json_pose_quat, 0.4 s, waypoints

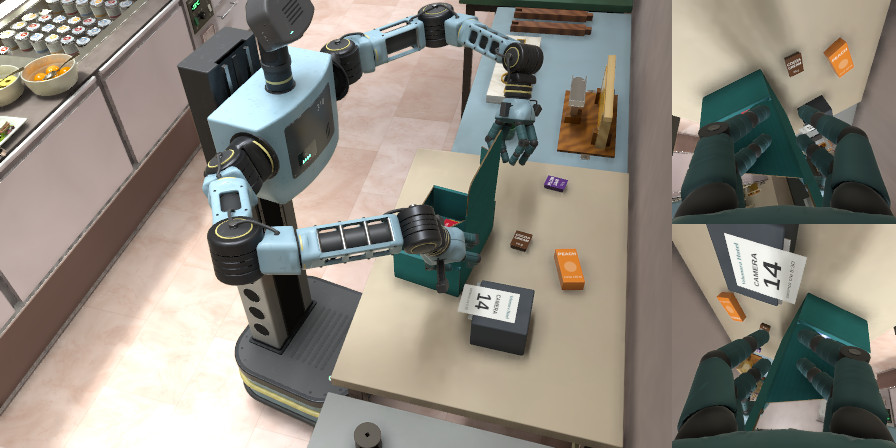R 523 -149 986, 13 57 -81, -91 -27 -33, 29, tips 18 -23 131, 19 22 131, -19 22 131, -19 -23 131. L 524 182 987, 12 -57 -82, 90 -28 32, 28, tips 19 22 131, 19 -22 131, -19 -22 131, -19 22 131. Base. Camera 800 -978 1937, -40 60 -70, 88 47 -10
{"right": {"position": [0.523, -0.149, 0.986], "rotation": [0.283, -0.789, 0.534, 0.112], "gripper": 0.029, "thumb": [0.018, -0.023, 0.131], "index": [0.019, 0.022, 0.131], "middle": [-0.019, 0.022, 0.131], "ring": [-0.019, -0.023, 0.131]}, "left": {"position": [0.524, 0.182, 0.987], "rotation": [0.281, 0.793, 0.529, -0.114], "gripper": 0.028, "thumb": [0.019, 0.022, 0.131], "index": [0.019, -0.022, 0.131], "middle": [-0.019, -0.022, 0.131], "ring": [-0.019, 0.022, 0.131]}, "base": [0.000, 0.000, 0.000]}

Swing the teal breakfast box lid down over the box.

{"right": {"position": [0.524, -0.144, 0.986], "rotation": [0.281, -0.789, 0.534, 0.114], "gripper": 0.048, "thumb": [0.018, -0.033, 0.131], "index": [0.019, 0.033, 0.131], "middle": [-0.019, 0.033, 0.131], "ring": [-0.019, -0.033, 0.131]}, "left": {"position": [0.525, 0.179, 0.986], "rotation": [0.279, 0.792, 0.530, -0.116], "gripper": 0.049, "thumb": [0.019, 0.033, 0.131], "index": [0.019, -0.033, 0.131], "middle": [-0.019, -0.033, 0.131], "ring": [-0.019, 0.033, 0.131]}}
